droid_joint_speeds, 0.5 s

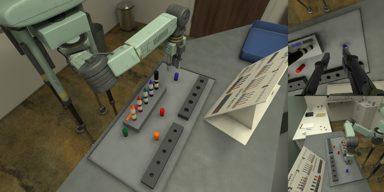R joints 20 114 -76 106 -63 96 -85, 574 273 130, 0 -1 -100, 9 100 -1, 34. Torso joints 574. Base. Camera 934 -261 707, -46 42 -78, 73 69 -5

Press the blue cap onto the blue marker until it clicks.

[-0.19, -0.08, -0.19, -0.06, -0.14, -0.12, 0.06, 0.71, 0.000, 0.000, 0.000, 0.000]
